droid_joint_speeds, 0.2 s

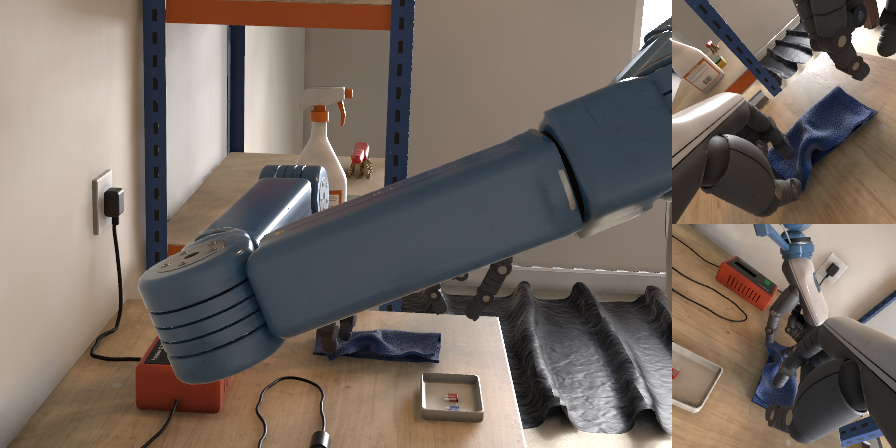R joints 101 34 -120 133 29 -53 87, 558 24 92, 11 9 -99, 76 63 14, 11, tips 22 43 177, 30 89 178, 2 62 106, -14 57 94, -30 56 85. L joints 53 52 -64 110 71 -53 -4, 682 148 33, 3 -6 -100, -55 83 -6, 11, tips 21 -46 177, 30 -95 178, 1 -61 105, -15 -57 94, -30 -55 85. Torso joints 419. Camera -475 1171 589, 73 -64 -24, -66 -75 3

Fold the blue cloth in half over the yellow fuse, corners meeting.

[0.00, 0.00, 0.00, 0.00, 0.00, 0.00, 0.00, 0.91, 0.000, 0.000, 0.000, 0.000, 0.000, 0.000, 0.000, 0.000, 0.000, 0.000, 0.000, 0.000, 0.000, 0.000, 0.000, -0.01, -0.01, 0.00, -0.01, -0.01, 0.01, 0.00, 0.93, 0.000, 0.000, 0.000, -0.002, 0.014, -0.001, 0.000, 0.000, 0.000, 0.000, 0.000, 0.000, 0.000, 0.000, 0.000, 0.000]
